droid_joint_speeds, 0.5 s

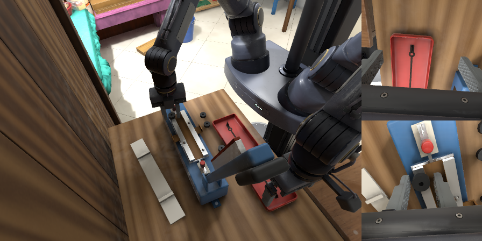R joints -31 47 -12 86 -12 55 140, 498 -31 101, 0 0 -100, -94 34 0, 34. L joints 25 13 5 109 -25 54 -104, 378 372 133, 0 0 -100, 99 -13 0, 110. Torso joints 512. Base. Camera 658 457 666, -24 -60 -76, -88 47 -10

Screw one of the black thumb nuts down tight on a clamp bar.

[0.26, -0.01, 0.39, -0.01, -0.33, 0.08, -1.52, 0.69, 0.00, 0.00, 0.00, 0.00, 0.00, 0.00, 0.00, 0.00, 0.000, 0.000, 0.000, 0.000]
